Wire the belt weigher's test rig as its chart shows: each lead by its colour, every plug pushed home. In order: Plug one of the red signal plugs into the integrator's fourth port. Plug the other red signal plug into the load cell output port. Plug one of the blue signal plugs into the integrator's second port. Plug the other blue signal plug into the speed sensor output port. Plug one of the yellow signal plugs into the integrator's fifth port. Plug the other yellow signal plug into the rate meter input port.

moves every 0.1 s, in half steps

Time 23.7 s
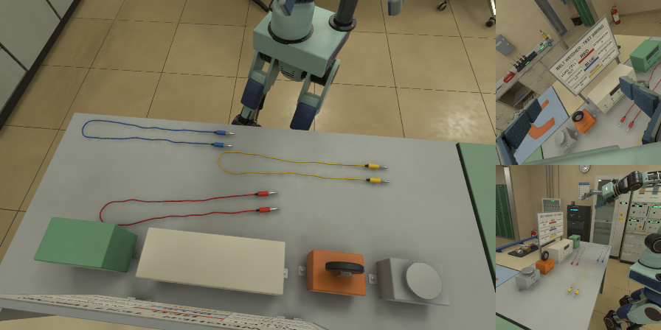C564 R523558338464539415418531549138e527527483

hold
R500502500
R496508497502500498500
R491522492505502497500
R486536489509504494500
R482550487512506492500
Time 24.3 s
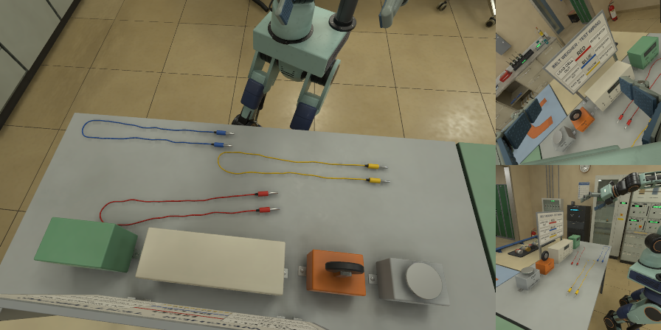C564 R522562337464543417420531551138e527527480

R476564485514508490500
R470580484518512489500e495486450
R466594488521514487500e492486442
R463606491523514486500e497486436
R462618497525516484500e501486429
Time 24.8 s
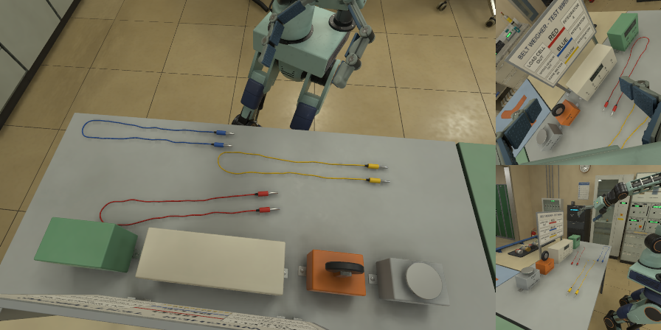C564 R513585334461560430430530565138e526523466

R459628503528522483500e502490421
R459636515524538470500
R474620522509558451500
R494594523493576438500
R506580521488586433500
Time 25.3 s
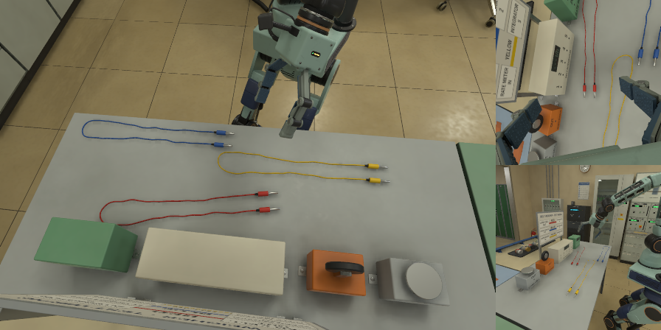C564 R506618337465582456479539590138e527522447

R513572519488592431500
R518568515488598431500
R519562509488604431500e487504459
R519558506490608431500e477506459
R518558499494622424500e469508458
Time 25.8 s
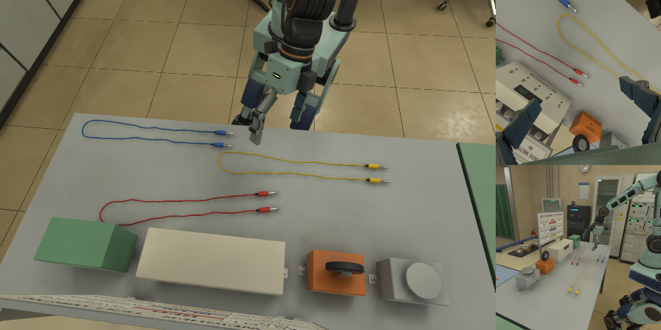C564 R510636341487594468578530555138e525522436

R518548493495622426500e464510461
R517534487498616433500e463508469
R511528486502614433500e460510474
R504522478504612434500e457512478
R496512475506610436500e454510484
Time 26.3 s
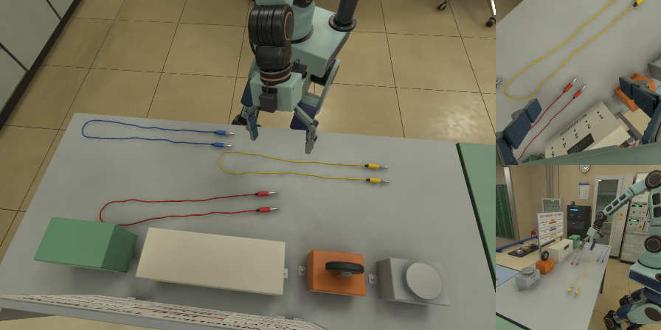C564 R514646337514593467581469449138e515525428

R491506474506608436500e453510489
R485502471508604436500e452512493
R479500472509598439500e454514498
R475494471509590441500e455512502
R470492474508582445500e457512504
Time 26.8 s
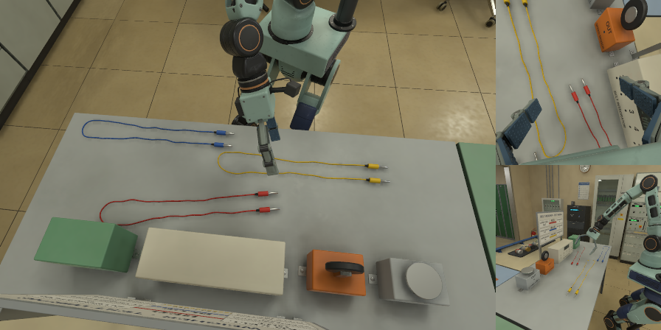C564 R509646329528583452480456412138e503528426

R467492478507574448500e460510507
R469490480507568452500e464510510
R471490482506558456500e468510510
R472492487505550462500e472508511
R474492489504542468500e478506510
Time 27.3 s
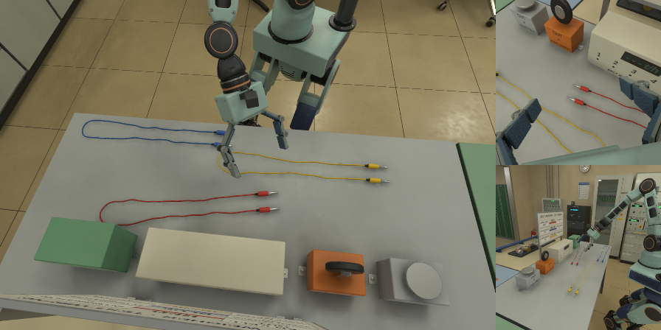C564 R501644324529574440419486443138e493531428

R479492492502532476500e482506509
R483494493501524482500
R489496496500516488500
hold
hold
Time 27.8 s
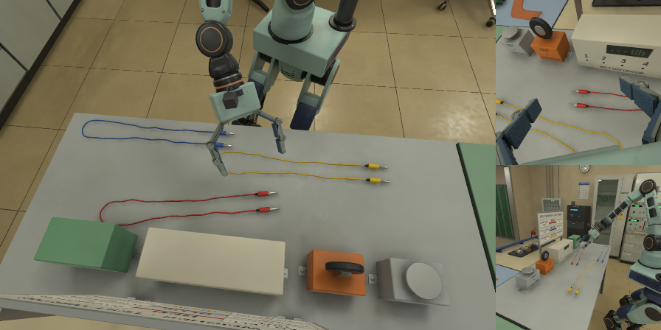C564 R497642323528571435408500460138e491532430

R500500500500500500500
hold
hold
R498506491498490500491
R495514483498480498476
R491520472499474496500
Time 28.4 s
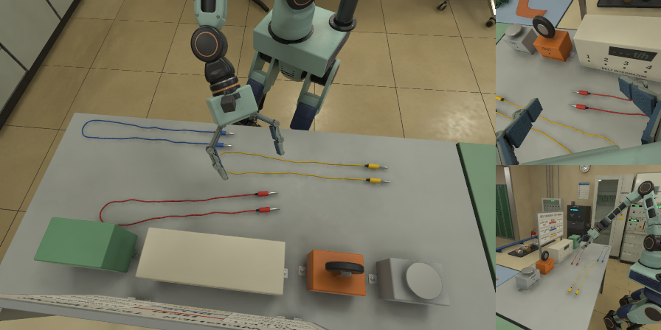C564 R496644321533570437411500454132e487534427

R490522464499470496467
R490524455498466498500
R489524451496466497478
R488524453496466497500
R488524455496466497476
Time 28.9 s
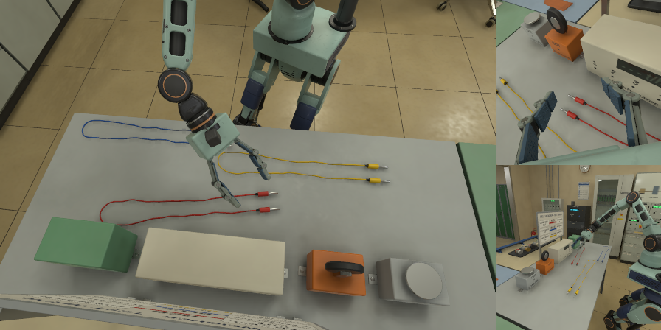C564 R493650309554568450430502428084e475549412

R491524462496466497500
R491524474497468495476
R490526486497468495500
R493526495496466497478
R495526503496466497500
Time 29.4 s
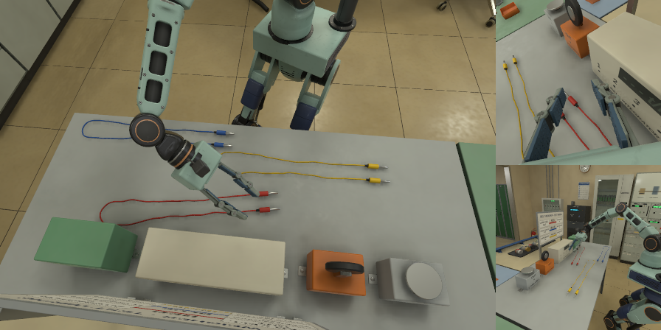C564 R491657303569565469457502410049e468569397

R494528511498466498482
R493532515498468498500
R493534515497468495489
R494536509497466495500
R491540504498468498500
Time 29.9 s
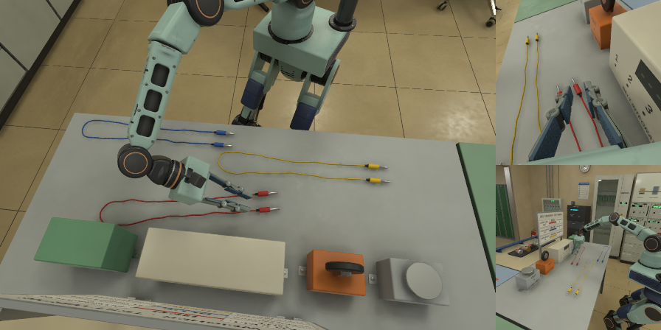C564 R488666307578562491488501401025e467589387

R494536499498476498500
R495528495498482498500
R499516496
hold
R500498500500500500500
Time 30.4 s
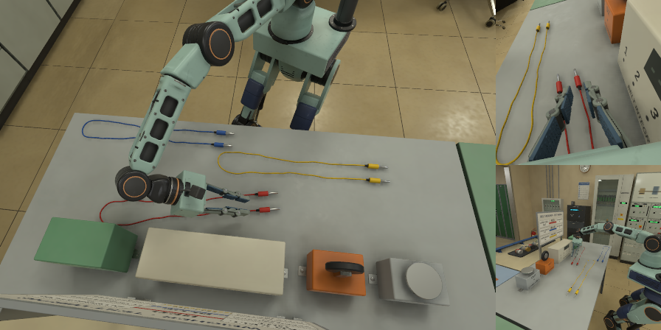C564 R487672306579561502502500400025e471605380

hold
hold
R518514501
R538530503
R548538503
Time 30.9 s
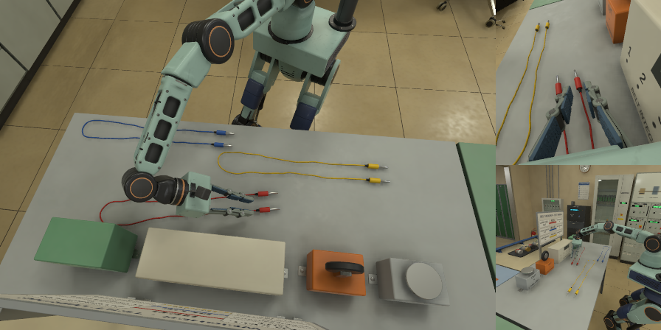C564 R492675307579561502503500400025e471603380

R544538502
R534534502
R522528502
R510518502
R504508501
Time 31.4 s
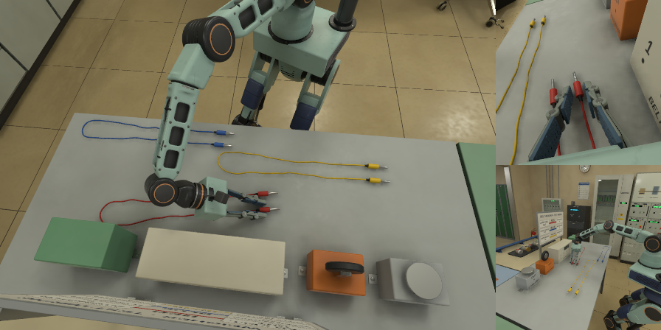C564 R499683307580561502503500400025e472602379

R502506500500502502490
R502506500502500502490
R502506500502500500490
R502506500500500500500
hold
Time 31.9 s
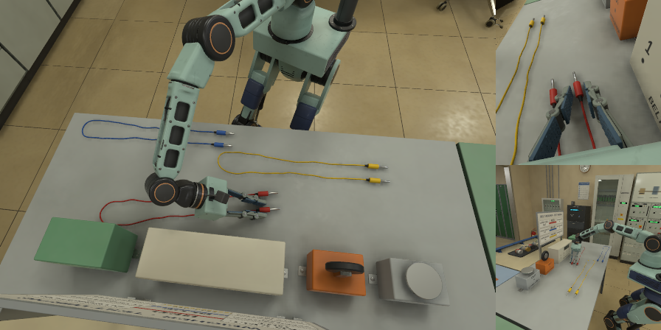C564 R499683307579561502502500400025e472601380

hold
R502506498500500500490
R500506498500500500485
hold
hold
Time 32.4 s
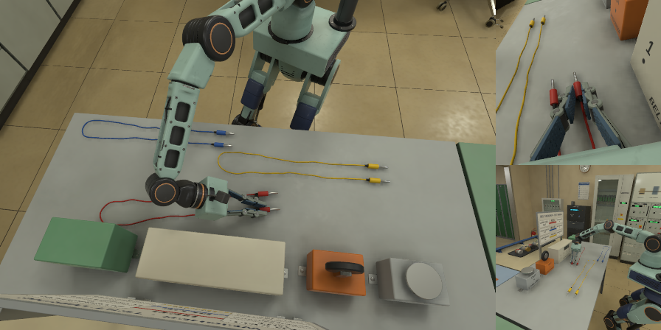C564 R500683307579561502502500400014e472602379

R500504500
hold
hold
hold
R498476500500502502500
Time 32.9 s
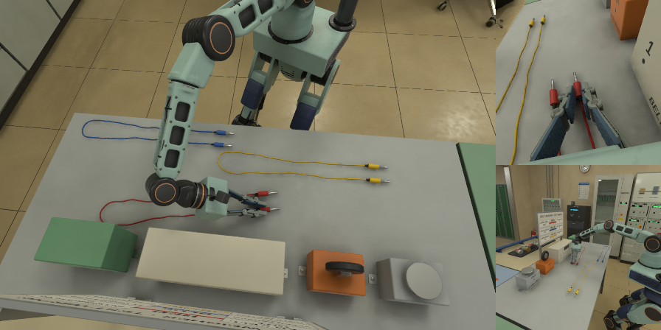C564 R500683307579561502502500400013e472602380

R494448501499506504500
R487424502495514507500
R481420505492522509500e479392557
R477436506489526514500
R474456507489528518500
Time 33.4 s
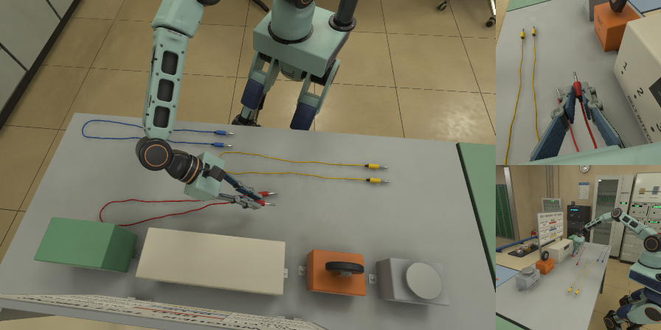C564 R495665308571568483484492402013e468577391

R474474507488528520500
R472486507486526522500
R470492507486526522500
R472496507487528518500
R472498507489532514500
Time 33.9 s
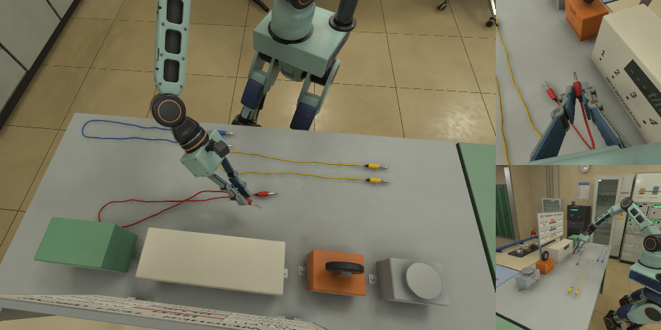C564 R488662310550576458462475411013e471557406

R472500507490534512500
R472500507490534508500
R474500507491534502500
R474500507492536497500
R477500506493536495500
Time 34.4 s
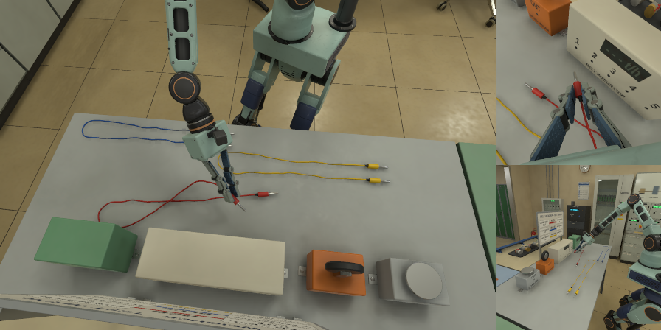C564 R481662311530573438436467431013e469551417

R479500506493534493500
R481500505494534491500
R483500505494534489500
R483500505494534489500
R481500505492534488500
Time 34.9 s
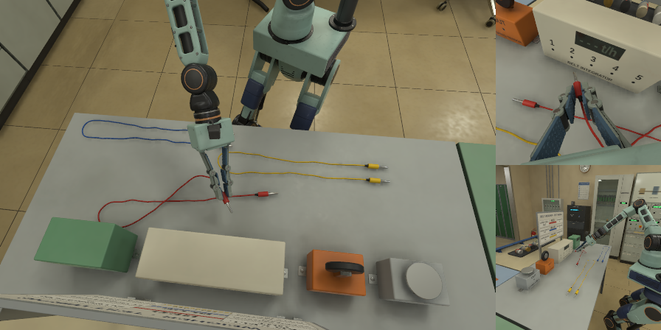C564 R476662313514567427414471457013e457559431

R481502503492534488500
R480504500494534491500
R478506498494532491500
R477510494493532493500
R475518489493534495500
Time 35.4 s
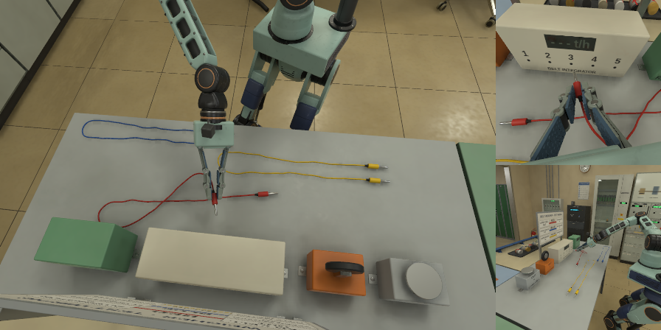C564 R470664312495562422403477488013e442582441

R473530481495532495500
R469538472494530497500
R471542470496524499500
R478536474498516502500
R489522484
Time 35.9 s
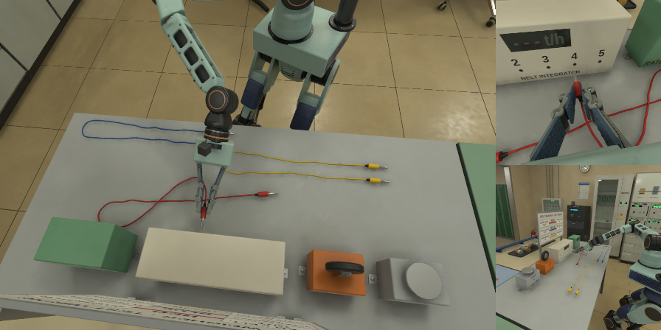C564 R463673305479560422403479510013e439601434

R497508493500502500500
hold
hold
R496498489
R494498479
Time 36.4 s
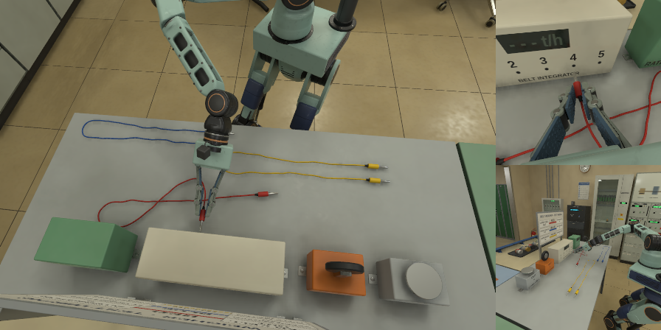C564 R462673303479560422403479510013e439602432

R494498475
R498498479
R497498483
R497500483
R498500475
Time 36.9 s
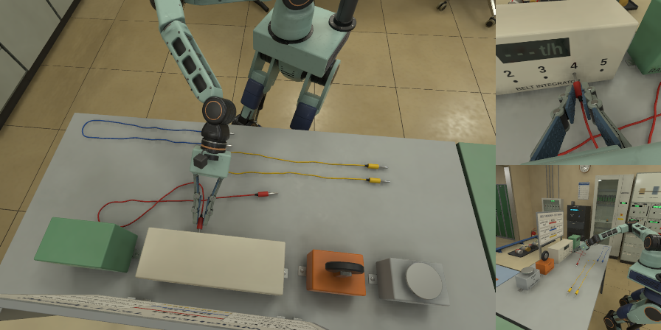C564 R461673298479560423403479510013e441601427

R499498469
R498496467498500502500
R497496461
R496494467
R497494471
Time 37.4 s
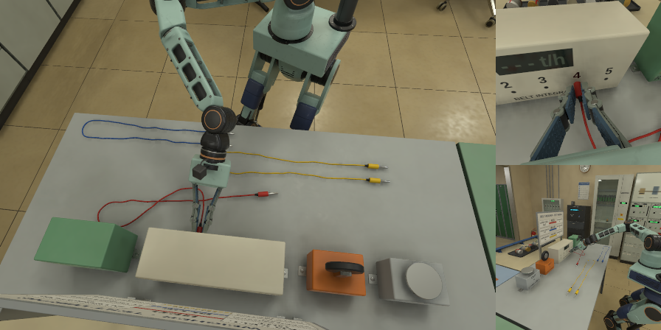C564 R461673292479561423403479510013e443601421

R497494481
hold
hold
R499496494
R500498502
R499498504
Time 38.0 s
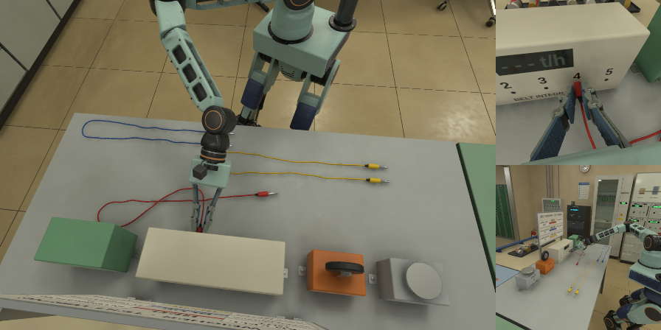C564 R461673292479559422403479510013e442601421

R500498502498500500500
hold
hold
R500498502500500500511
hold
hold
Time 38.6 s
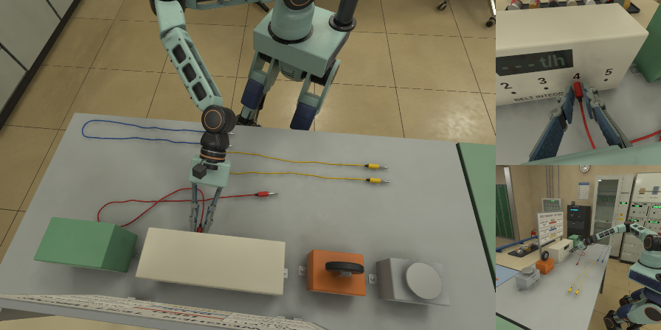C564 R461673292479559422403479510024e442601422

hold
R504492511500498500500
R511472530500496500500
R513456551500490502500
R513454563498478502500e489454581
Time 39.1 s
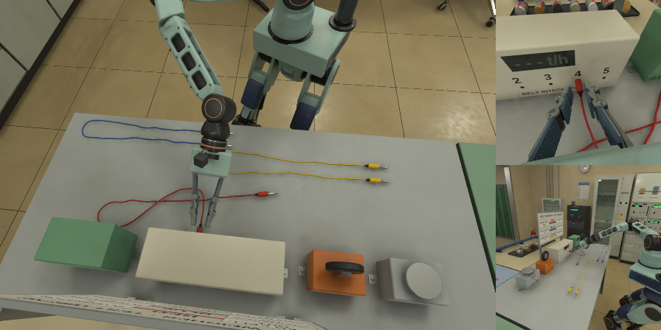C564 R463668298481559421403478507025e441596428

R512462559498470502500
R512474545495464503500
R513486527495462505500
R513494519495462505500
R512496512495464505500
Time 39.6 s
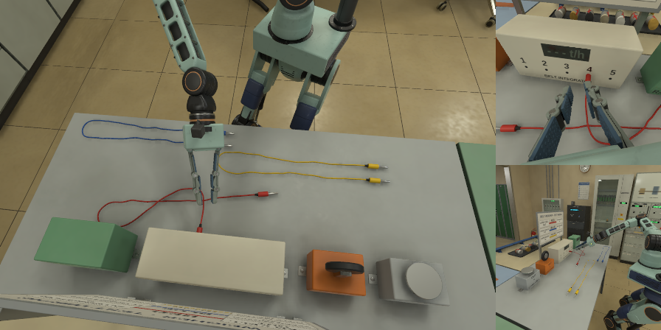C564 R466661309505555417406474477025e441585444

R511498508493462505500
R511498506493462505500
R513500506495464505500
R513502504495464505500
R514502503495464503500
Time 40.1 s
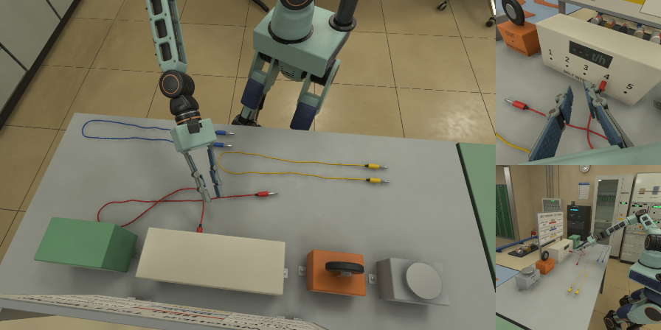C564 R470661311531551420421467448025e444577441

R512502502497462504500
R513502504497462504500
R515502505499464504500
R517502505504464503500
R518502503508464501500
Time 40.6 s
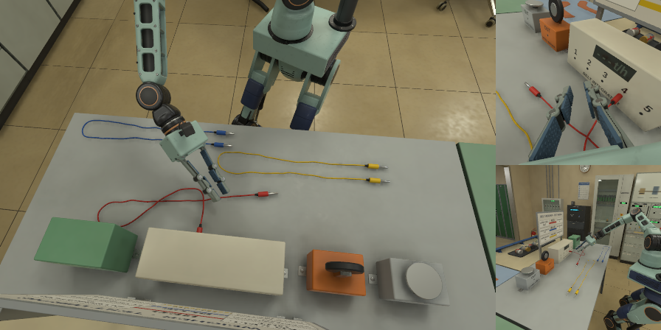C564 R473662313555552435445465425025e447576430

R517504505512464500500
R519504506516468499500
R519504506520470500500
R519506508523470498500
R519508508523472498500
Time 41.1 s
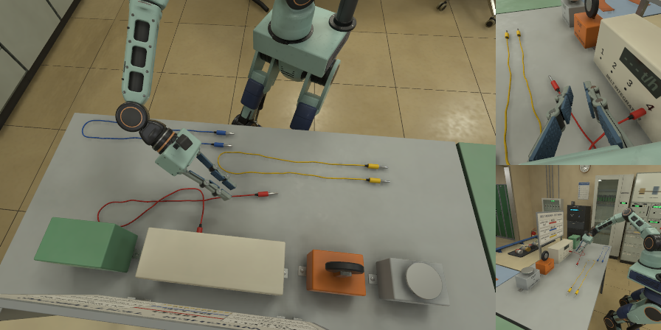C564 R478663315572559464471479407025e453578412

R519512508523472498500
R519516506521472498500
R519522506518470499500
R517530507514468499500
R515532507511470498500
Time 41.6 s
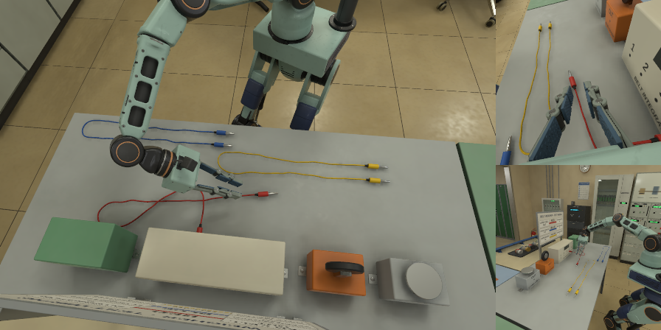C564 R483667317578562496498497400025e460590394

R511532504506476499500
R509520504504484499500
hold
R500502500
hold
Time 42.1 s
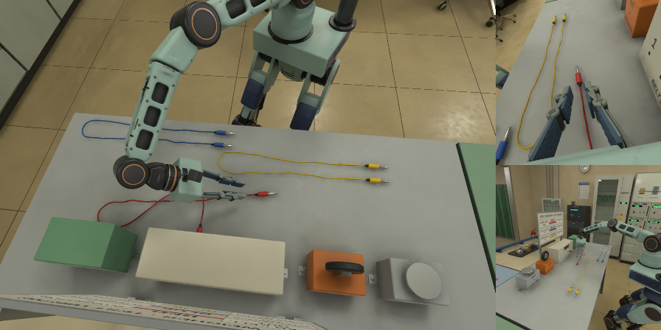C564 R485672318579561509510501401025e464599387

hold
R522514502500502500500
R544526506
R554532506500504500500
R552534505e494486513
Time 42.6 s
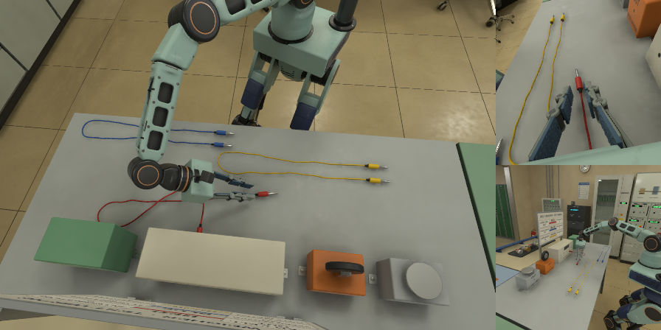C564 R492677318579561507509501400025e464596388

R540534503
R524528502
R512518500
R504508501
hold
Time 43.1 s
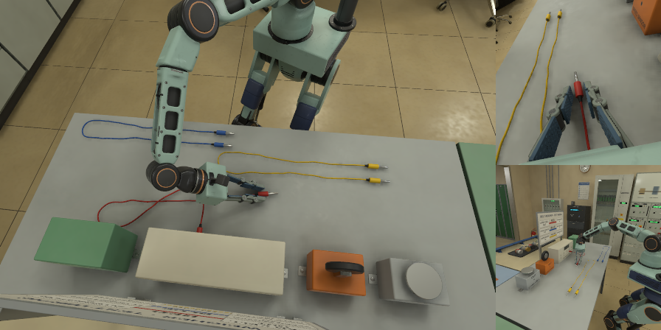C564 R499683319579561507508501400025e463597388

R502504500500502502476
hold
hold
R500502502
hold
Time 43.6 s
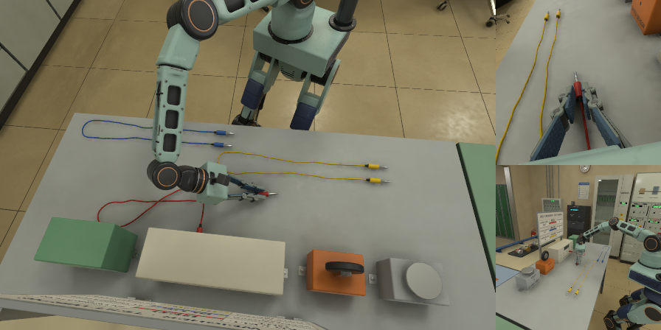C564 R499683319579562506507500400014e463596389

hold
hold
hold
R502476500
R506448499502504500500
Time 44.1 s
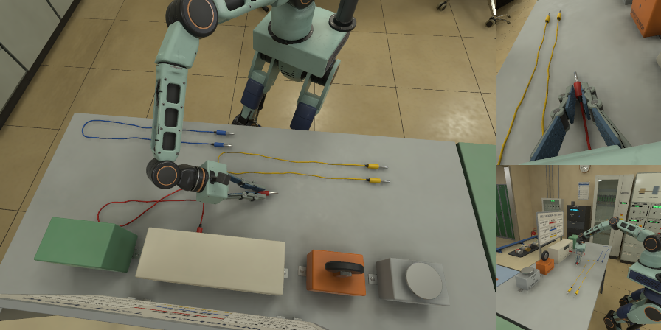C564 R499679319578562506506501400014e463595389

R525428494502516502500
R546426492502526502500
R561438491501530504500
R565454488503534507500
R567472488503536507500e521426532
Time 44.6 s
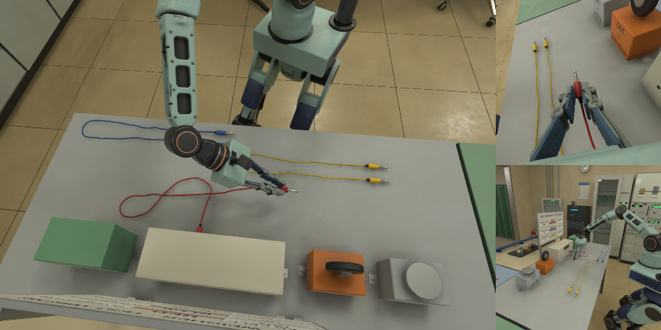C564 R513664316574566486480502402014e466571398

R569480488503534507500e524438527
R567488488505534507500e531444518
R570492486504536509500e539446511
R571498489502536509500
R569500488501534506500
